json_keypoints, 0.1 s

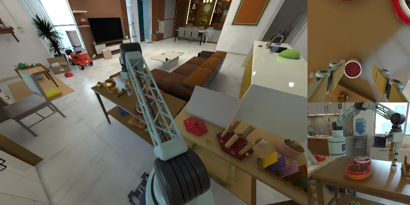R 913 -547 96, -2 1 -100, -35 94 2, 74. Base. Camera 31 142 796, 46 -61 -64, -80 -60 0
{"arm": {"points": [916.3, -548.3, 216.4, 929.8, -590.8, 95.6, 896.8, -502.9, 97.4]}, "base": [0.0, 0.0, 0.000]}

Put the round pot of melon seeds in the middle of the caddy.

{"arm": {"points": [931.5, -555.9, 214.5, 947.8, -599.9, 94.5, 914.8, -512.0, 94.5]}}
